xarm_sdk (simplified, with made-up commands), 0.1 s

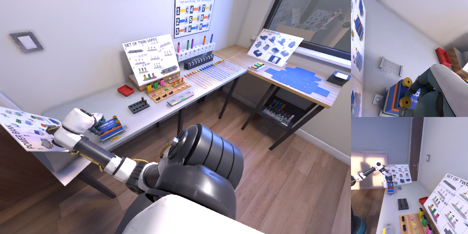R 534 -303 101, 0 -4 -100, 71 -70 3, 9, tips 15 30 125, 16 63 126, 7 45 69, -10 42 62, -21 41 56. Base. Head -69 47. Camera 38 -77 647, 22 -63 -74, -93 -36 3
arm.set_servo_cartesian([534.3, -302.5, 101.4, 178.3, 1.3, 45.3])
arm.set_gripper_position(77)
arm.move_thumb(15.1, 30.1, 125.2)
arm.move_index(15.9, 62.5, 125.7)
arm.move_middle(6.9, 44.9, 69.1)
arm.move_ring(-9.9, 41.6, 62.4)
arm.move_little(-21.2, 40.6, 56.0)
base.move(0.0, 0.0, 0.0)
head.move(-68.8, 47.0)

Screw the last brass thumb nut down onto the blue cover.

arm.set_servo_cartesian([534.6, -302.5, 101.6, 178.3, 1.3, 45.2])
arm.set_gripper_position(126)
arm.move_thumb(14.7, 26.6, 124.7)
arm.move_index(15.4, 67.5, 125.6)
arm.move_middle(6.9, 44.8, 68.2)
arm.move_ring(-9.9, 41.6, 62.0)
arm.move_little(-21.5, 40.7, 55.1)
base.move(-0.1, 0.0, 0.0)
